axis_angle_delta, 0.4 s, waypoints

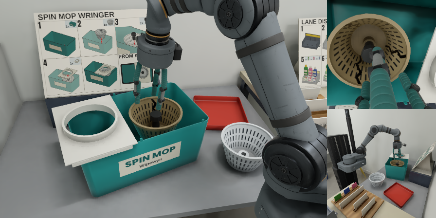R 484 388 228, 7 9 -99, -90 43 -3, 64. Camera -190 466 691, 79 -14 -59, -16 -99 2

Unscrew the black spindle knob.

position: 0.4 -1.8 -3.2; rotation: -0.20 0.22 -0.95 22.8
